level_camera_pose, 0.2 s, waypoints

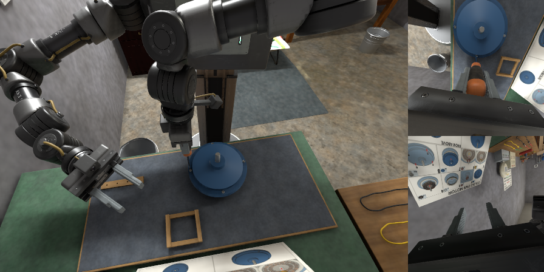R -169 397 142, 86 6 -51, 51 0 86, 46. L -68 454 300, -1 100 1, 8 1 -100, 29. Base. Camera 672, -3 81 58, 100 4 0
R458599286586506449551500586046 L483614325499600501508501400029 B500500500

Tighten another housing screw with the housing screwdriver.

R458599286586506449552500586046 L483614325499600501508501400000
